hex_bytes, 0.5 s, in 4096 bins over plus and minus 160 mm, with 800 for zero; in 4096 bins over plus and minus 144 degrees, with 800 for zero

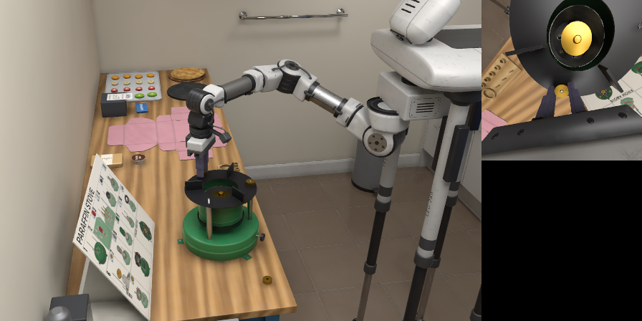R -106 787 1366, 0 100 0, -31 0 -95, 24. Base. Camera 1768, 1 48 88, 100 -1 0

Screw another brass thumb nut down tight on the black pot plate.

8097F7801803800B5EFFF800800800
